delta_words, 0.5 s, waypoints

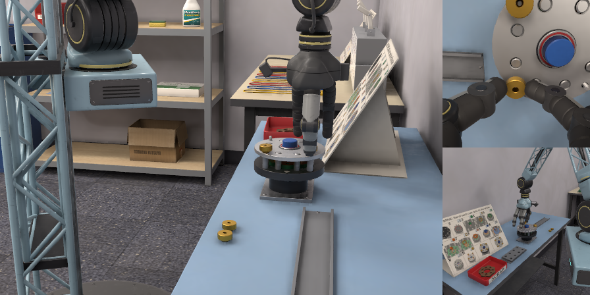R 174 303 1071, 0 100 -1, 20 1 98, 18, tips 0 -22 176, 30 97 176, 0 19 178, -30 94 176. Camera 426, 0 28 96, 100 0 0

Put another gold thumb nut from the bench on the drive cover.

R right 5 down 2 near 2 open 14t500492500i500512494m500508500r500513494
